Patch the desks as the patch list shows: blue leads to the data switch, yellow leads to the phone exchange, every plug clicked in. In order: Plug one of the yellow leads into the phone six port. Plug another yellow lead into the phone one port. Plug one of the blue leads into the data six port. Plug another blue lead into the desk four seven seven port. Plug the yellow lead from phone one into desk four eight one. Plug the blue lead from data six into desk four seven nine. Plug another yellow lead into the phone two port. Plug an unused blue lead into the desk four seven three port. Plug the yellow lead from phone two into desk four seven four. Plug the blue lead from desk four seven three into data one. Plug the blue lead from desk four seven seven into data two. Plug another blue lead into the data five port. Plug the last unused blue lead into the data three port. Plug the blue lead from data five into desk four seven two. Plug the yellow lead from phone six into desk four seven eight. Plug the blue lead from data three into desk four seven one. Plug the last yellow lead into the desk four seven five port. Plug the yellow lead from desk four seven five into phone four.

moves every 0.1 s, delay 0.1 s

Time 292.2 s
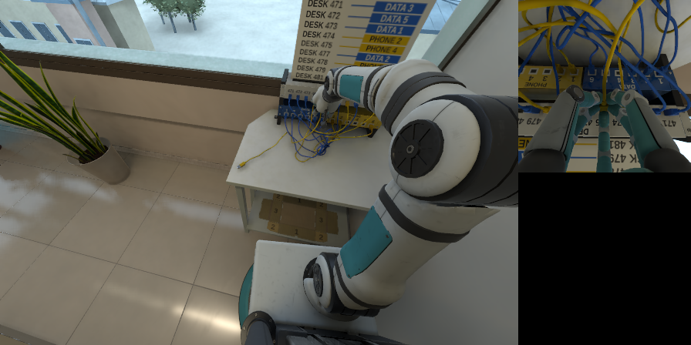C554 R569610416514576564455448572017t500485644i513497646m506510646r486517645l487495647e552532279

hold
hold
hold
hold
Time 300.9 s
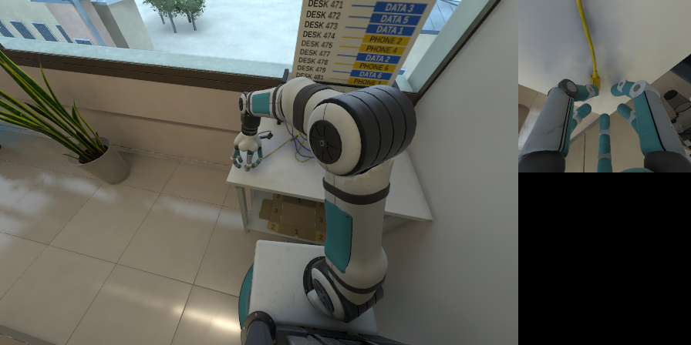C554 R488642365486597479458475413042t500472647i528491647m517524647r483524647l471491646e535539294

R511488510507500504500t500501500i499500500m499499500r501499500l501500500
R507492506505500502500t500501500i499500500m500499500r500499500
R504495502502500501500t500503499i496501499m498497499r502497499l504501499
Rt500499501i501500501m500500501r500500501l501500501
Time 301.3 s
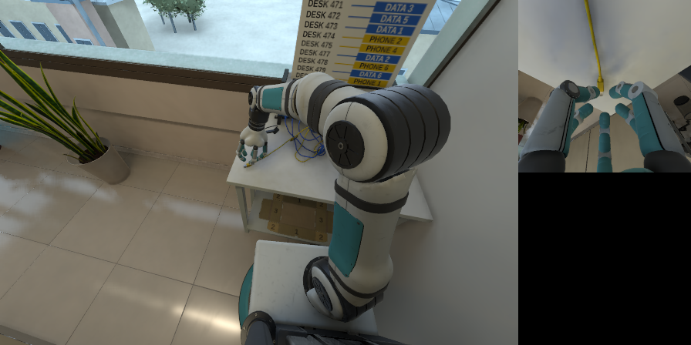C554 R492638370481598488459481411036t500474646i524492646m516522646r485521646l473491646e538536290

Rt500498501r499501501
hold
Rt500499500
Ri501500500
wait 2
R501509502
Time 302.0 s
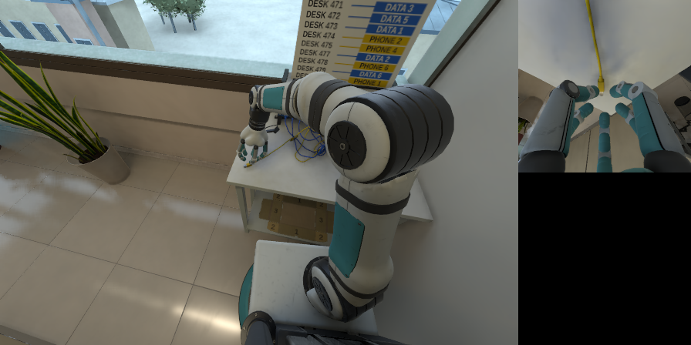C554 R492637370481597488459481411037t500473647i526492647m516521647r484522647l474491647e538536289

R502519504500499501500
R502523504
R501520502500500501500
R501516501
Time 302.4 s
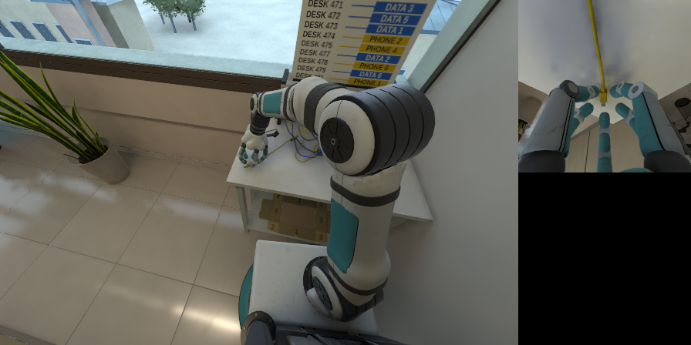C554 R493645371480597488460481410037t500473647i526492647m516521647r484522647l474491647e537538293

R501512500
R501508499
R501507498t500501500i498501500m499498500r501498500l502501500
R501507498500500500500t500504501i495501500m497496500r502496501l505502500
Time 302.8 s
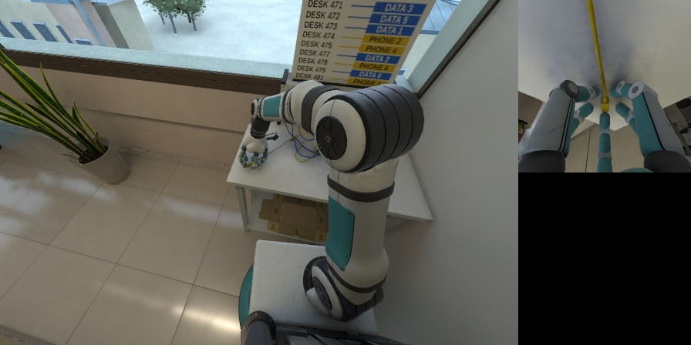C554 R492649372479597488460481410037t500474646i525492647m516521647r484522646l474491647e536539296

Ri495501500m497496500r502497501l506502500
Rt500504501i495501500m497495500r502497501l506502500
Rt500505500i495502500m497495500r502496501l506502500
Rt500506500i495502500m496495500l506502500
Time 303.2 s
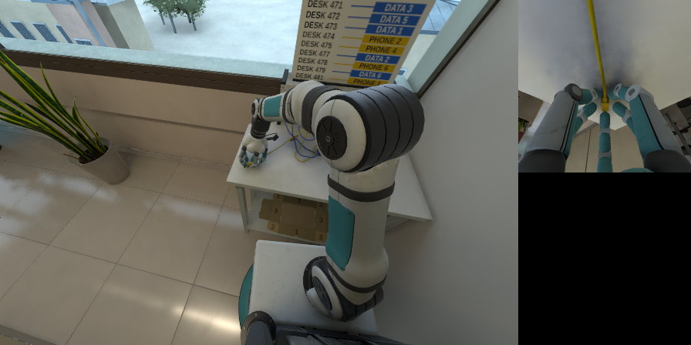C554 R492649372478597488460480410029t500479647i520493647m512517647r485521646l480494647e536539296

Rt500506499i495502499m496495499r502496500l506502499
Rt500506499i494502499m496495499r503496500l506502499
Rt500501499i499500499m496495499l506502499
Rm499500500l505502500
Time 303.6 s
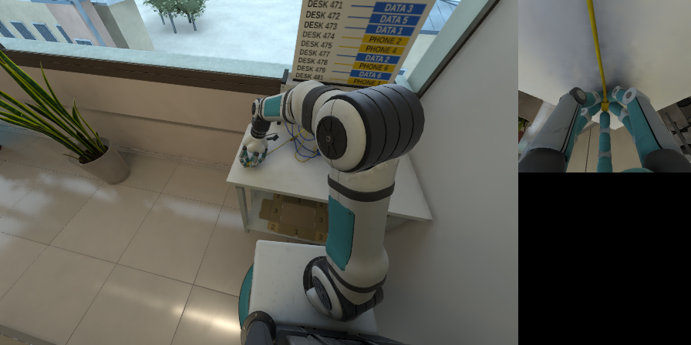C554 R492649372478597488460480411021t500484647i517495647m509512647r485521647l487496647e537539296

Rm500500499r503495500l500500499
Rl500500499
hold
Rm499499499r500498499l502501499
Rt500506497i490503495m494492495r505491496l510504495
Rt500512493i482505490m489485489r511485491l518506489
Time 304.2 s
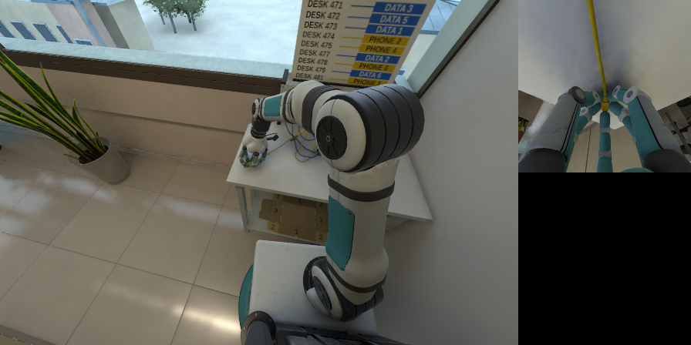C554 R492649372478597488460480411022t500484646i517495647m509512647r485521646l488496647e537539296

Rt500515491i478507486m486482485r514480488l522507484
R502505499i480505487l521507485
R502502499
R502499499
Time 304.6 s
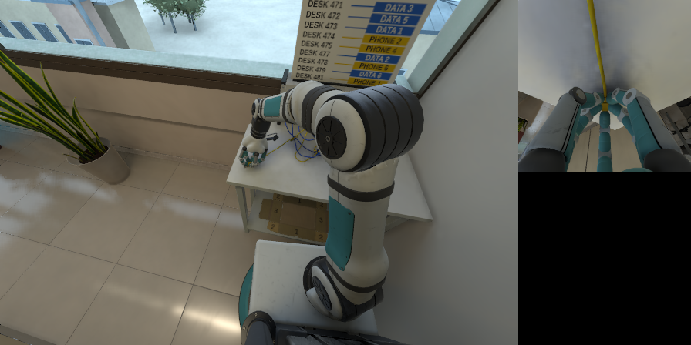C554 R492649372478597488460480411016t500486645i515497645m508510646r487518644l490496646e537539296

R502496499
R502491498r512484490
R501486498t500511494i484503490m488485489r510487492l517506488
R500483499t500508496i487502493m490488492r508489494l514505491
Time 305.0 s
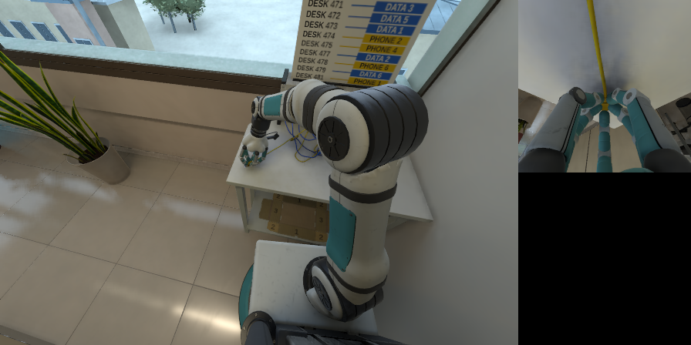C554 R493646372479597488460480411016t500486645i515497645m508510646r487517645l490496646e537538294

R500484499m490488491
R501489499
Rt500509495l515506490
hold
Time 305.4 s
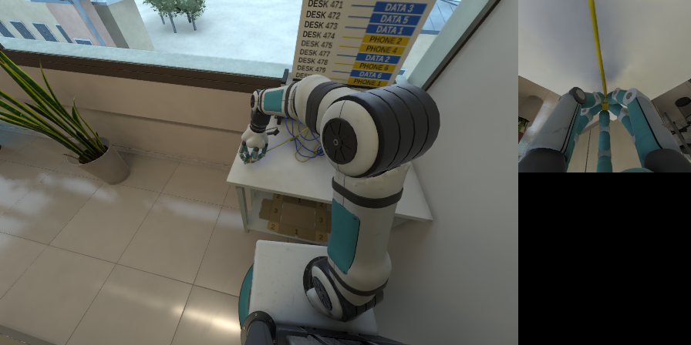C554 R493642372479597488460481410016t500486645i515497645m508510646r487517645l489496646e538537292

hold
R505495494
R510490487501498499500
R517483477504494495500
R523478469506489492500
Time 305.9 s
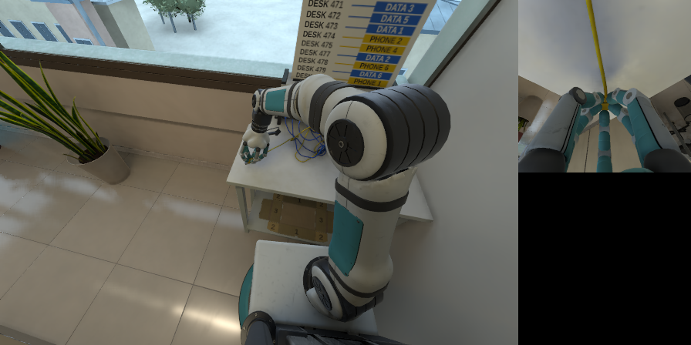C554 R496639368481598489462482409016t500486645i515497645m508510646r487517645l489496646e540534286

R530476466507486489500t500510495i485503492m489487490r509488493l516506490
R536480468506484486500t500511494i483504490m488485488r510487491l518507488
R542486473505484484500t500513493i481504488m487483486r512485489l520507486
R546492478504484482500t500514492i480505487m486482485r512484488l521508485
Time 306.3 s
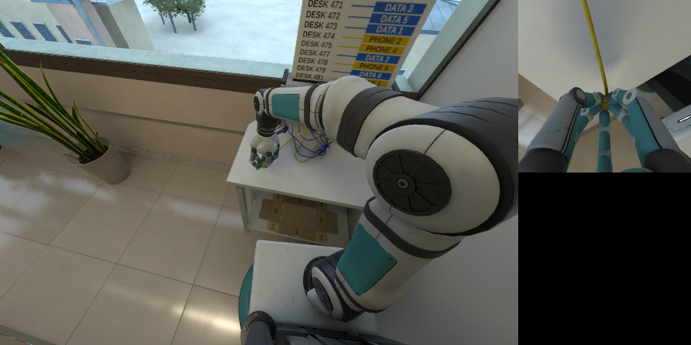C554 R507631356497600496477495403016t500486645i515497645m508510646r487517646l489496646e545530272

R549496480503484480500
R550498482502484479500
R550500484500484478500
R550504485497485478500
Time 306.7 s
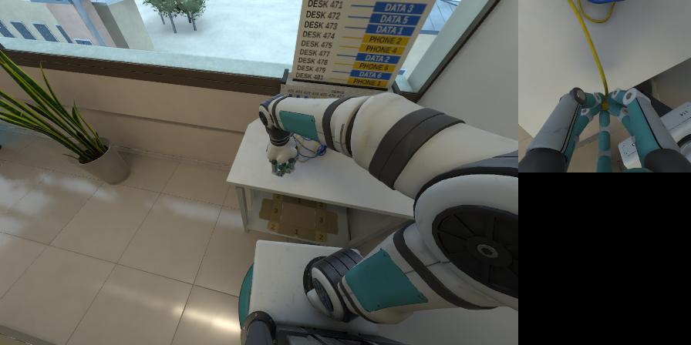C554 R528629348524597504500504400016t500487645i515498645m508510646r487517646l490496646e550529259

R549512488493486478500
R547519491490488478500
R543525495487490479500
R539528498486493482500
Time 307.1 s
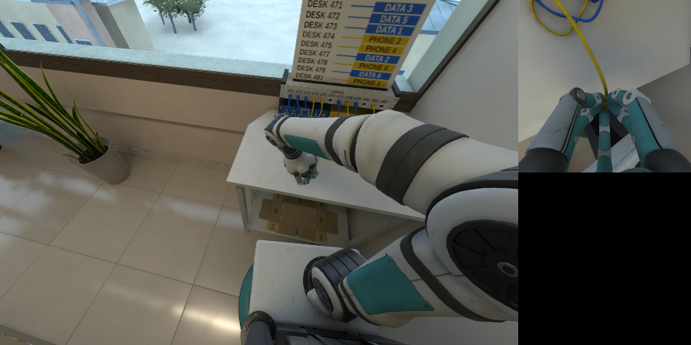C554 R549633343552585504521491403016t500487645i515498645m508510646r487517646l490496646e550529259

R530523500489496487500
R520516499493498492500
R510507499496499496500
R503502499t500509495i486502492m490487490r508489492l515505490
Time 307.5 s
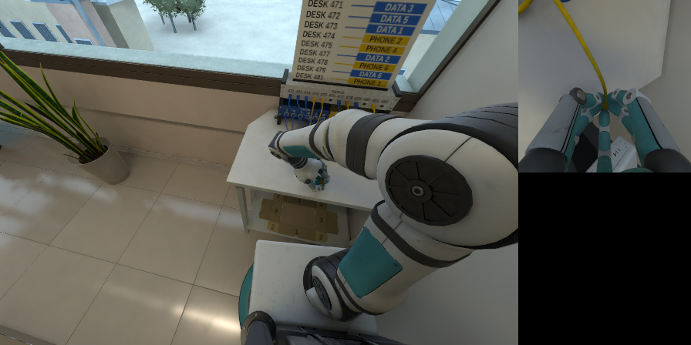C554 R563642342568573495524472407016t500487645i515498645m508510646r487517646l490496646e545530272

hold
hold
R501505499r509489493
R502509498
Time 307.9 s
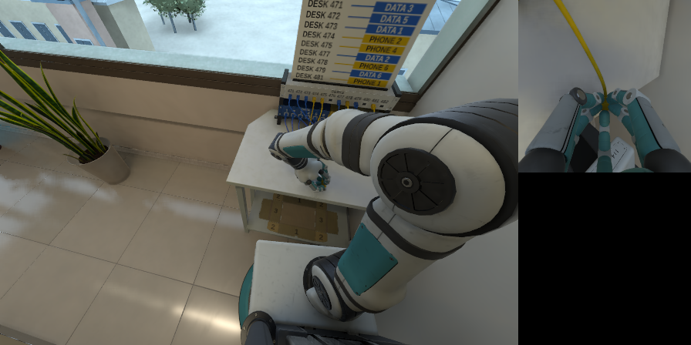C554 R563643342569572494524470408016t500487645i515497645m508510646r487517645l489496646e545530273

R502509499
R501506500t500509495r508489493
R501504500t500503497i492500495m494493494r506492495l508503494
Rt500494500i503497499m502503498r501499499l495499498
